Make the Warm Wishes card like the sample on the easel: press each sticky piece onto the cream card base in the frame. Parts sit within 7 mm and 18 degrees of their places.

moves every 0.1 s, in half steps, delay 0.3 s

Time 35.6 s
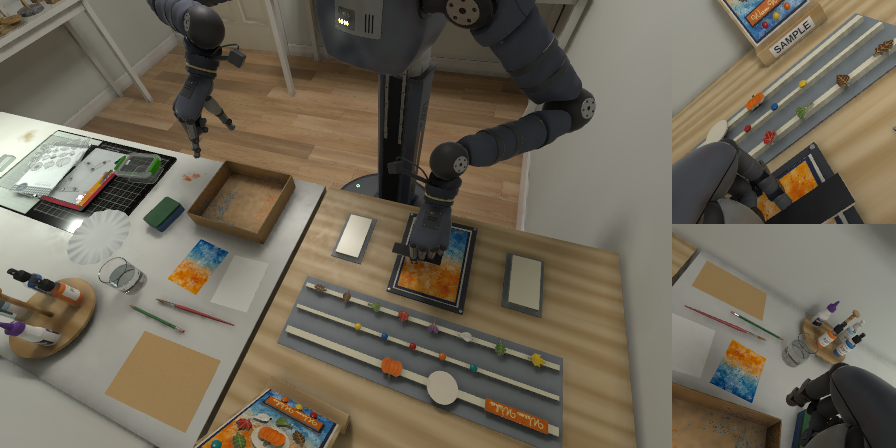C556 R413615389500600500440500420064t515492624i515599626m506544574r490540566l479539559e381572476 L530663337499600497535503594012t515472624i515433626m506456566r490458559l478459554e613617396

L519528516e506492528
L507520505
L500512500
L500506500
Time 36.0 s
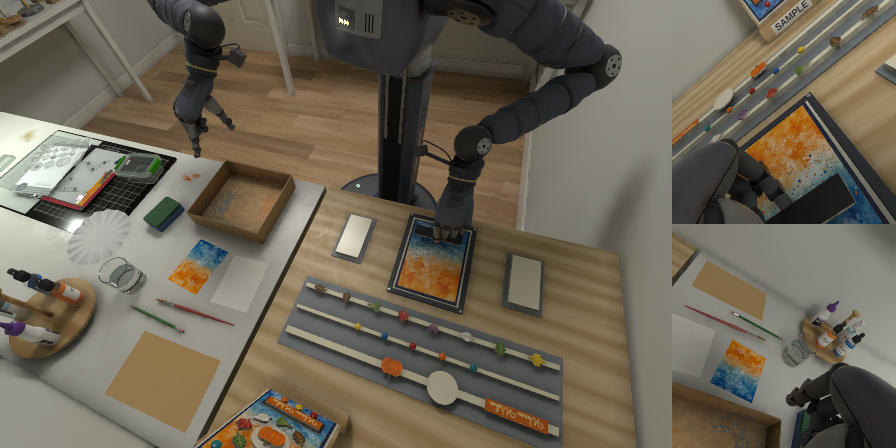C556 R413615389500600500440500420064t515492624i515599626m506544574r490540566l479539559e381572476 L544667350499600497535503594012t515472624i515433626m506456566r490458559l478459554e623606412

hold
hold
hold
Lt500497499i500504499
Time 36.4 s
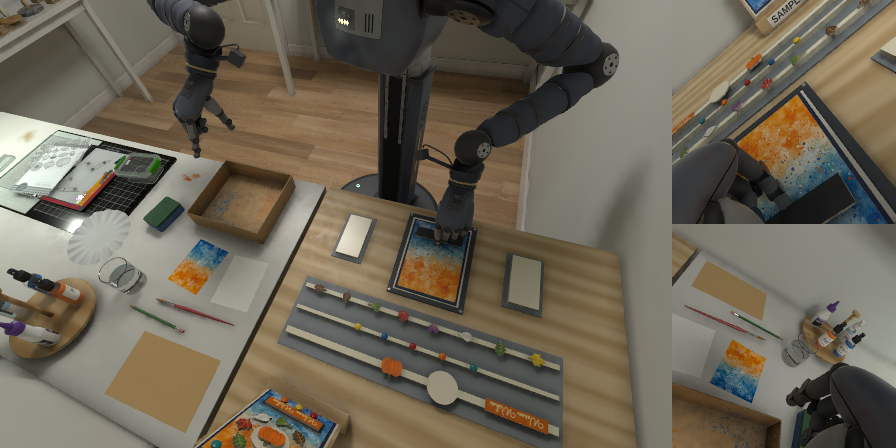C556 R413615389500600500440500420064t515492624i515599626m506544574r490540566l479539559e381572475 L544670350500600498535502594012t515472624i515433626m506456566r490458559l478459554e623606413

Lt501500500i500501500
Lt500501500i500498500
Lt500502500i500497500
Lt499504500i500496500
Lt500507500i500494500m500500502r500500502l500500501
Lm500500505r500501504l500500502
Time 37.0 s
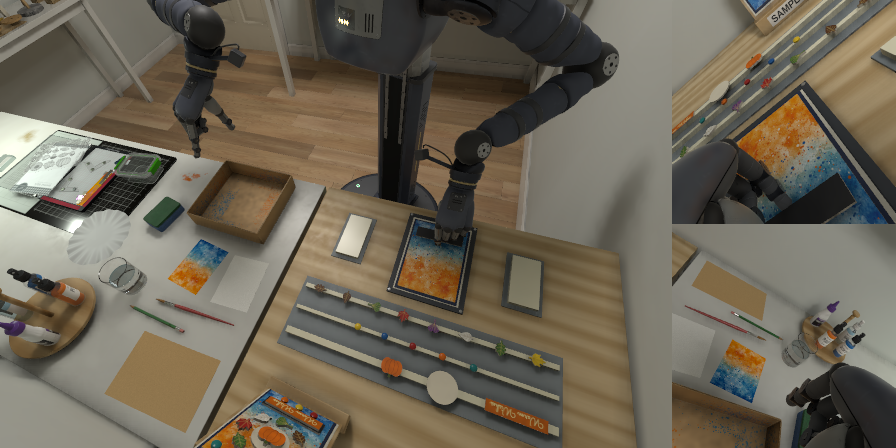C556 R413615389500600500440500420064t515492624i515599626m506544574r490540566l479539559e381572475 L544670350500600498535502594014t515473624i515432626m506456566r490458559l478459554e623606413

Lm500500506r500501505l500500503
Lm500500505r500501504l500500502
Lm500500504l500500502
Lr500500502
